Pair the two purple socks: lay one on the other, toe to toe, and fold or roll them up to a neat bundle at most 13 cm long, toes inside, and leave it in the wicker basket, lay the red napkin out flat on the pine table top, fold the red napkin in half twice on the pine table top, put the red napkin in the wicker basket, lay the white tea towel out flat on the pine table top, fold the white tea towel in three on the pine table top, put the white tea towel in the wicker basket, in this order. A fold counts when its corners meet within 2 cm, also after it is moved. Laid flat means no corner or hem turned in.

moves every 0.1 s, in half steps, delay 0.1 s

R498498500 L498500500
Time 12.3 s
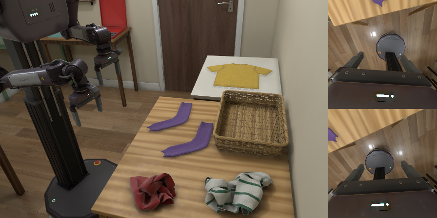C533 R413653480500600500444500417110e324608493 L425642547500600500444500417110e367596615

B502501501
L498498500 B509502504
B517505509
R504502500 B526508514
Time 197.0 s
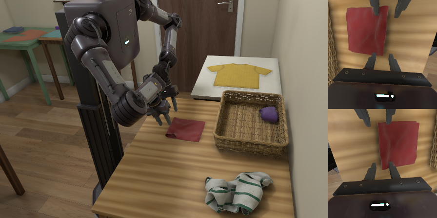C533 R490690512527596510592477469037e465612429 L499690539516596476407523529037e507602630

R508492497511500527500 L506490497507500527500
R504492500510500519500 L504492498506500521500
R500492500507500511500 L502494498503502514500
R498496498503500506500 L498496498501502506500
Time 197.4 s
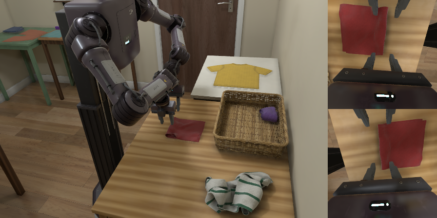C533 R492689512509598518595497469041e466610428 L501689539497598481405503530041e511604625

L498498500500500502500
L498500500
hold
hold
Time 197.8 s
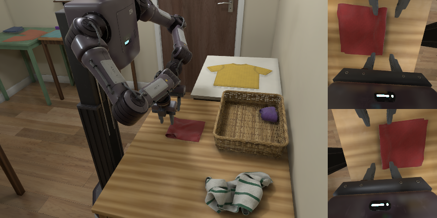C533 R492688512506598519595500469041e466610428 L501688539494598481405500531041e511603624

R500502500 L498502498500500498500
R502520496497502494500 L501520492499500492500
R505542491495504488500 L502540486499500488500
R503552490493504489500 L502552486499498488500
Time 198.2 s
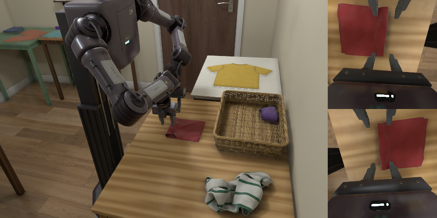C533 R493692511509598517595497468041e465611428 L502692537497598481405503531041e511604624

R503552492495502490500 L503552490499498490500
R502544496497502494500 L502544496499500494500
R500532498 L498532498
R498518500 L498520500
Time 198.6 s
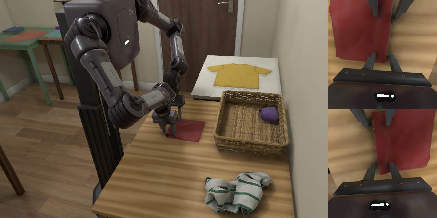C533 R494703510515598514594491466041e462614429 L502702535503598480405509530041e509609622

R498510500500500500492 L500510500500500500492
R502510498 L502508500
R504510498500500500484 L506508497500500498484
R508510495 L510508497
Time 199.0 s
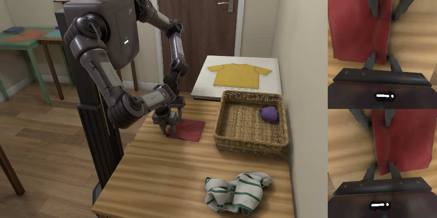C533 R494703510514598514594491466041e462614429 L501704536502598481405508531035e509610621

R513508493500500496479 L525506493498498496489
R523508490 L527506491
R515508492500500500491 L521506492500498496491
R515508492 L517506494
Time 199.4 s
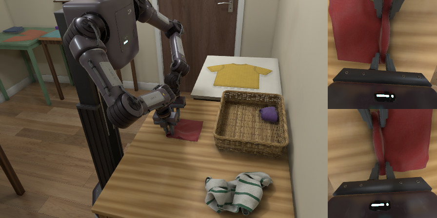C533 R496704509515598514594490467014e462614429 L504704535502598480405508530012e509610621

R507508493498502500494 L510506499500500498495
R505508493498502500494 L510506499500500500495
R505508491500500500495 L510506499
R505508491500500500495
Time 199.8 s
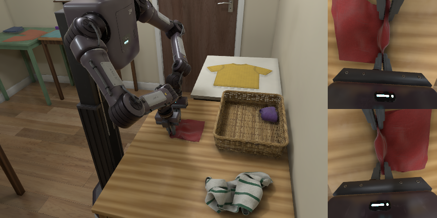C533 R498703509515598514594490466007e463614429 L506704534503598480405509531004e510610620

hold
R499502494 L502500504
R499496494 L502494504
R499492494 L500490504
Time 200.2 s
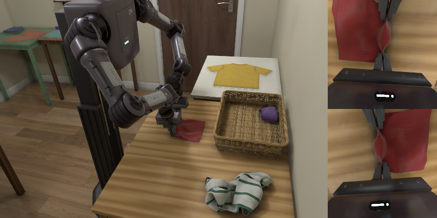C533 R499703509515598515594490466004e463613429 L507703533503598480405509530003e510610620

R496488496 L498486504
R494488497 L498488502
R496492496 L498492502
R498496498
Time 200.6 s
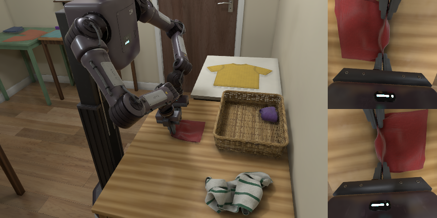C533 R498701508515598514594490466004e463613428 L507701534503598480405509530003e510609621

L500498502
hold
hold
R500470498 L500470502
R504438498 L506438501e516478502
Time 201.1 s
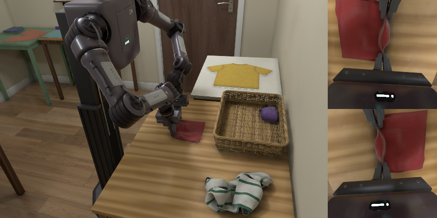C533 R498700508515598514594491466004e463613428 L507700534502598480405509530003e510609621

R515420494500500502500 L518420498e526472497
R527416493 L528416497502500502500
R541414492500498504500e550452501 L540414496502500504500
R549416491501498506500e564422497 L548416493501500506500e539458484
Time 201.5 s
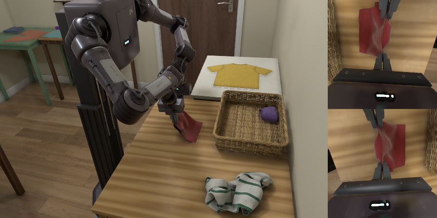C533 R503683507514598515594492467004e467609427 L512683533502598480405508530003e514604621

R553416490503498506500e564406495 L553418490501500506500e548438481
R551418493503498506500e556400498 L555418492503500506500e550424481
R553420490502498504500e546396501 L553420492503500506500e544416481
R553420490502498504500e537394504 L553420490500502504500e536414482
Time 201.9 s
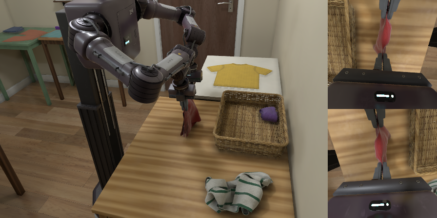C533 R516665506510598517595496468004e480590426 L524664531498598481405504530003e524591618

R549422491502498504500e527406507 L549422491500502504500e528416483
R543428491502498504500e517418510 L542426494500500504500e521420486
R528444495e511442509 L530444497e513436489
R514462497500500502500e505462508 L516462498500500502500e507458491
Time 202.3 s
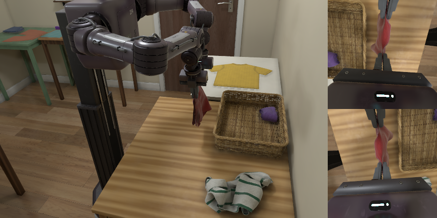C533 R527648504507598519595499469004e486568427 L535648529495598481405501531003e530572615

R504482498e502482504 L504482498e507478491
Re502492504 L500494500
L498498500
hold
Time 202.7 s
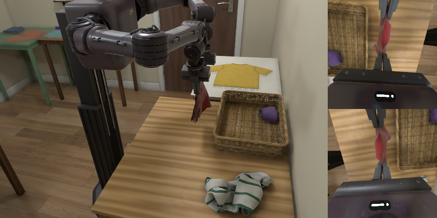C533 R528645504506598519595500469004e487563428 L536645529494598481405500531003e530566614

hold
hold
hold
hold
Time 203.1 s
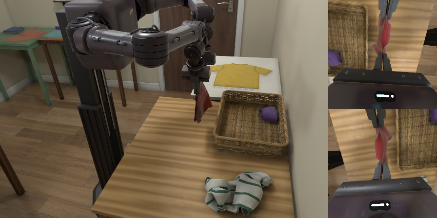C533 R528645504506598519595500469004e487563428 L536645529494598481405500531003e530566614

hold
hold
hold
hold
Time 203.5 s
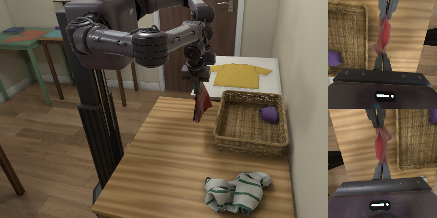C533 R528645504506598519595500469004e487563428 L536645529494598481405500531003e530566614

hold
hold
hold
hold
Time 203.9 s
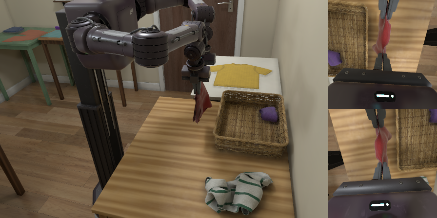C533 R528645504506598519595500469004e487563428 L536645529494598481405500531003e530566614

hold
hold
hold
R502498498 L502498498
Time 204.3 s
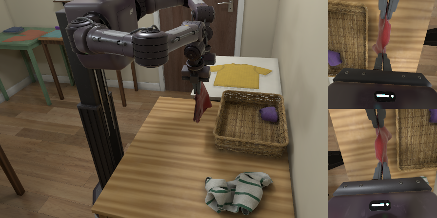C533 R528645504506598519595500469004e487563428 L536645529494598481405500531003e530566614

R525498489 L525498491e508484483
R550496481 L552496482e513476468
R572496474 L574496476
R583496471 L584496473e517484452
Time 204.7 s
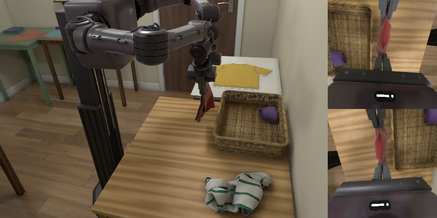C533 R536645501506598519595500469004e488562429 L544645527493598481405500531003e532563611

R589494470500500498500 L587494471500500498500e518474440
R587498471 L587496471500500496500e516480440
R585500471497500492500 L588500473499500492500
R585506471497500488500 L588504473497500488500
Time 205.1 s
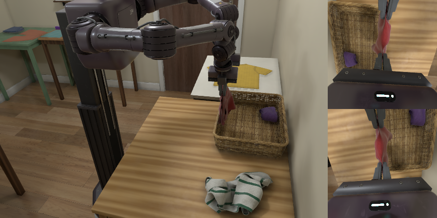C533 R556645495507598519595499469004e492561436 L564645520495598481405501531003e535559600

R587508469494500485500 L585508471495500487500
R587514469494500483500 L587514471496500482500
R587514471494500481500e521506550 L588514473496500480500
R585514471494500481500 L586516473494498483500
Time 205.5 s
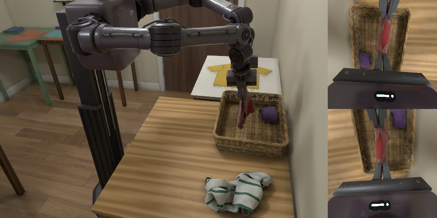C533 R576647488518597516594488469004e497563445 L584647514505597478406512531003e537560589

R581518471494500483500 L580518475494498483500
R572524474494500485500 L570524478496500482500
R560528480494500485500 L560530482496500482500
R548534483494502485500 L548536483494500485500
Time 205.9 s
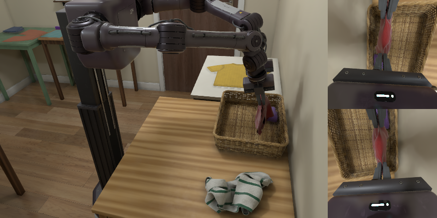C533 R594652482529595512592476470004e501566457 L602652508517595474408524530003e538564578

R539540484494502485500 L539538486495500487500
R531542487497500486500e500560572 L533540488497500488500
R521538490497500490500e495558567 L523538491497500490500
R510530495497500492500 L512536495
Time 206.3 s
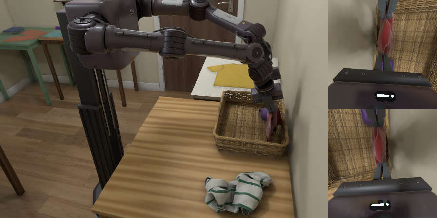C533 R603661479537592509590467471004e502576471 L611661505525592471410533529003e536571570

R494526503500500496500 L498532502
R478530504500500502500e496518500 L484530504502498500500
R468526505501500506500e499504488 L475524507502498504500
R460522504503500508500e500498482 L465524510503500508500
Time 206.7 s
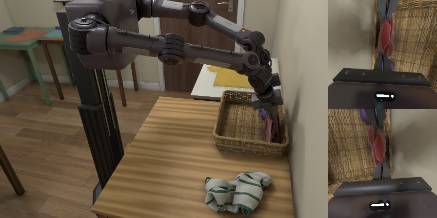C533 R604668480538592509590466471004e501583476 L611668505526592471410534529003e535576567

R454520507503500508500 L461522512503500510500
R453520511503500510500 L457522513503500510500
R451526511503500512500 L455528515503500512500
R449534513505500512500 L455534515503500512500
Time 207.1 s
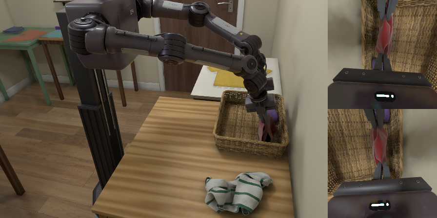C533 R596674482531594511592473470004e502580470 L603674507519594473408527530003e536578570

R449540511505500512500 L455540513505500512500
R451542509503500512500 L455544515505500512500
R451546511503500512500 L453546515503500512500
R451548513503500512500 L453546515503500512500
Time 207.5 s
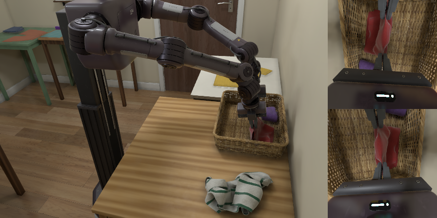C533 R587683485523596514594483470004e501583468 L594683510510597476406517530003e535582571

R451544513503500512500 L455544515505500512500
R451538511503500512500 L455540513505500512500
R453534509503500512500 L455536513503500512500
R457530509503500510500 L459532514503500510500
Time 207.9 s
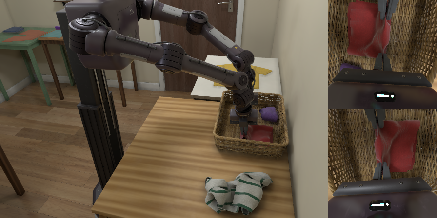C533 R578694488513598517595492469004e499589470 L585693513501598479405508531003e533587570

R461526510503500510500 L465528512503500510500
R465522508503500508500 L471522509503500508500
R474512505502500504500 L479514506502500504500
R482506500500500502500 L486508503502500502500
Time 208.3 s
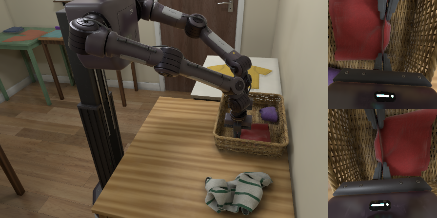C533 R571700490507598519595499469004e498593473 L579699515495598481405501531003e532591569

R488502499500500502500
hold
L494498503
hold
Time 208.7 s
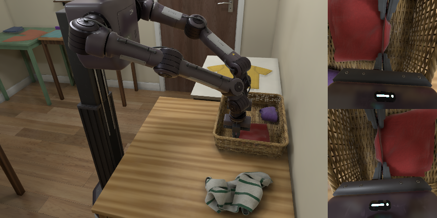C533 R570701490506598519595500469004e497594474 L578700516494598481405500531003e532592569

hold
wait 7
R492496499500500500520 L496498500500500500521
hold
hold
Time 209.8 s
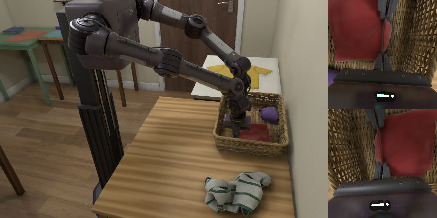C533 R570701490506598519595500469004e497594474 L578700516494598481405500531003e532592569

hold
hold
hold
R488496497 L492496503
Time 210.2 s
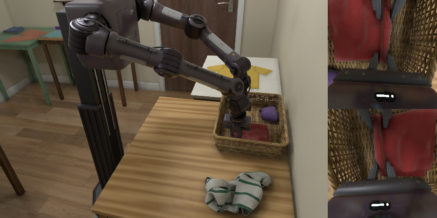C533 R570701490506598519595500469024e497594474 L578701516494598481405500531024e532592569

R480494500 L485494506
R474488505 L479490506
R471484507 L473486507
R471480507 L473480507
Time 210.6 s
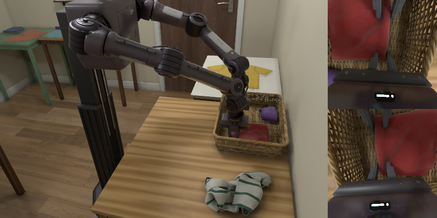C533 R567700491506598519595500469024e498591468 L575699517494598481405500531024e533591573

R472474505 L477474509
R478468504 L481468506
R486462503 L486464503e507478513
R492464501 L494464501e507478505
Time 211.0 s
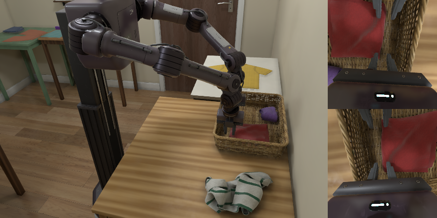C533 R563694492506598519595500469024e498586457 L571694518494598481405500531024e534587581

R496472498 L496474500e504486500
R496484498 L496484500
L496492500
hold
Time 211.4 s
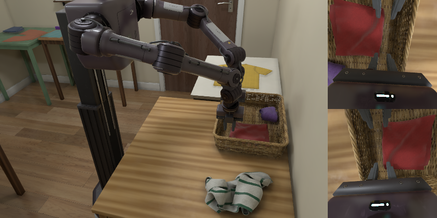C533 R563689492506598519595500469024e498582453 L571689518494598481405500531024e535583583

R496498500
hold
R506498495498500496500 L506498497500500496497
R529498487495500488500 L529498493499500488500
R550498479492500483495 L553498488498500480500
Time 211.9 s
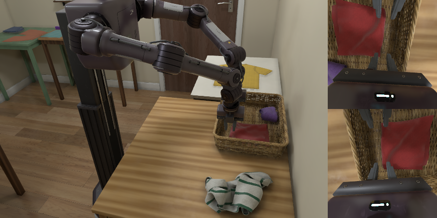C533 R564689492508598518595498469024e498582453 L572689518496598481405502531024e536583583

R563500471488502477500 L571500482495498474500
R573500468485502473492 L578500482495498470500
R577498468485502471500 L580498481497500470500
R575498466487502471496 L578498480497500470492
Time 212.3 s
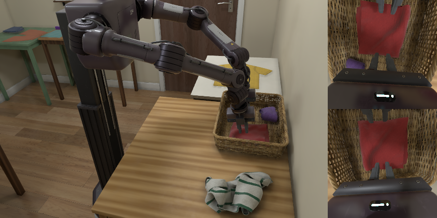C533 R580689485525596509593478470016e499584458 L589689514515596478407521530021e535584580

R569500469487500473500 L575500482495498470500
R561500471488500477500 L565498485495498474500
R540498482492502483500 L545496489498498480500
R521494490495500488500e491528551 L523498493499500488500
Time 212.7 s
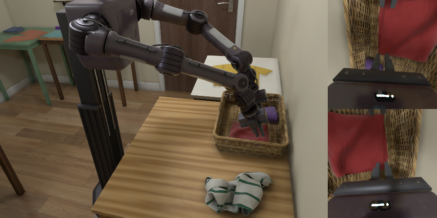C533 R595690479542591500587460472013e499590469 L605689510534591476413540528013e534588573

R504492496e493516533 L508498497
R494492501500500498500e496508515 L498496500500500498500
R490496497e499506506
hold
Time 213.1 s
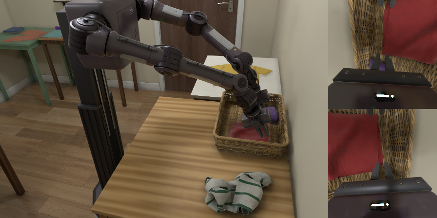C533 R598690478545589498586456472013e498593475 L607689510537590475414543528013e533589571

hold
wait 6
L494496501
Re503500492 Le501502492
Re506496479 L496494500e501504494
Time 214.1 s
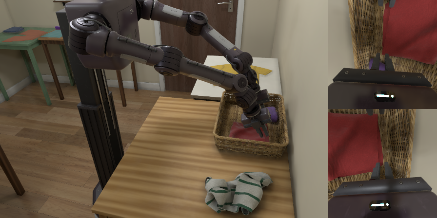C533 R598690478545589498586456472013e498593475 L607689510537590475414543528013e533588572

Re507496475 Le504510498
Re507500475 Le504512502
Re506504477 Le504516504
R494494499e506508479 Le505518506
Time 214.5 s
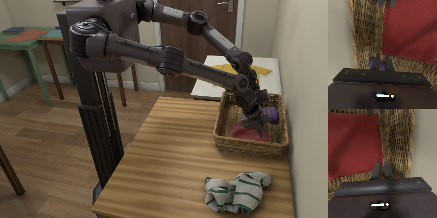C533 R598690478545589498586456472013e500591468 L607689510537589475414543528013e535589574

Re504510483 Le505518506
Re504512485 Le505520506
R494496499e503516488 Le504520504
Re501518490 Le504522502
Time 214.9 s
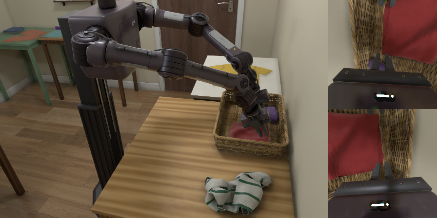C533 R598689478545589498585456472013e501591462 L607689510537589475414543528013e536592577

Re501516494 Le502520502
Re502516498 Le502520500
R496498498e502516500 L498498500e502518498
R496500498e502516502 Le502516496
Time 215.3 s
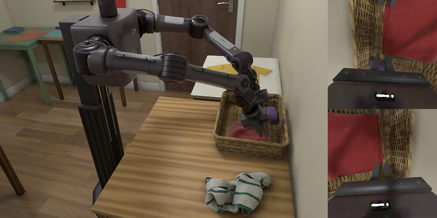C533 R597689478545589498586456472013e501593458 L607689510537589475414543528013e537596580

Re502516504
hold
hold
L496500500
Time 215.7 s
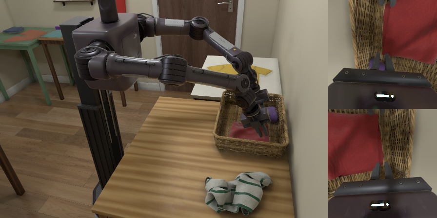C533 R597689478545589498586456472013e501595457 L607689510537590475414543528013e537597581

hold
hold
hold
Re500518504
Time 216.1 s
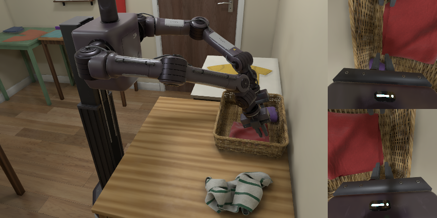C533 R597689478545589498586456472013e501595457 L607689510537590475414543528013e537597581

R496498500e498528500
Re496536498
Re496536500
Re494540501
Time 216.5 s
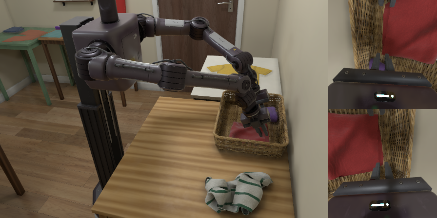C533 R597689478545589498586456472013e500599455 L607689510537589475414543528013e537598581

Re494538503
Re494534505
Re494532505
Re495534507
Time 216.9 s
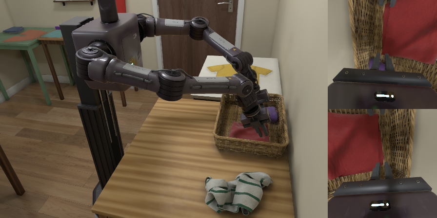C533 R597689478545589498586456472013e498606453 L607689510537590475414543528013e537598581

Re493534509
Re493534511
Re491534509
Re491532511
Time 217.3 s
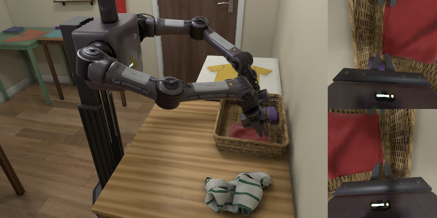C533 R597689478545589498586457472013e496613453 L607689510537589475414543528013e537598581

Re491530513
Re491532513
Re489532513
Re490532515
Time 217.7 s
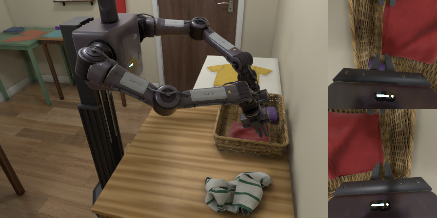C533 R597689478545589498586457472013e493621454 L607689510537590475414543528013e537598581

Re490530517
Re488530519
Re488528521
Re488528523
